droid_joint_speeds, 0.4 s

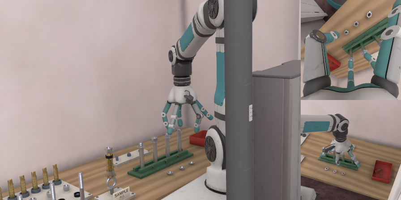R joints 34 -8 125 0 63 -30, 367 -207 962, 1 0 -100, 100 -7 1, 87, tips 0 -57 147, 113 -37 129, 28 40 147, -28 39 147, -111 -36 131. Torso joints 538. Camera -417 850 1337, 65 -73 -20, -76 -65 -5

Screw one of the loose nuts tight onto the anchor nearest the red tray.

[0.10, -0.09, 0.09, 0.00, 0.01, -0.10, 0.66, 0.000, 0.033, 0.000, 0.000, 0.000, 0.000, -0.020, -0.028, 0.000, 0.020, -0.029, 0.000, 0.000, 0.000, 0.000, 0.000]
